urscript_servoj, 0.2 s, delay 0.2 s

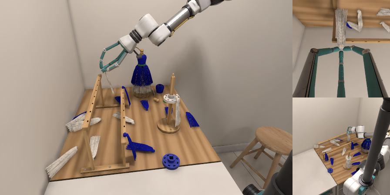R joints 64 81 -95 88 31 -20 9, 656 -658 245, 74 -18 -65, 52 76 38, 6, tips 0 -11 199, 10 6 199, -4 2 197. Torso joints 532. Base. Camera 765 137 518, -34 -80 -49, -92 39 1
servoj([1.1155, 1.4140, -1.6620, 1.5351, 0.5380, -0.3483, 0.1516])
rq_move(247)
set_thumb([0.000, -0.011, 0.199])
set_index([0.010, 0.006, 0.199])
set_middle([-0.004, 0.002, 0.197])
set_torso([0.532])
set_base([0.000, 0.000, 0.0000])

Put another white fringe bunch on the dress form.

servoj([1.1915, 1.6460, -1.6869, 1.8870, 0.8219, -0.3208, -0.2602])
rq_move(255)
set_thumb([0.000, -0.003, 0.196])
set_index([0.001, -0.004, 0.195])
set_middle([0.000, 0.000, 0.196])
set_base([0.000, 0.000, 0.0003])
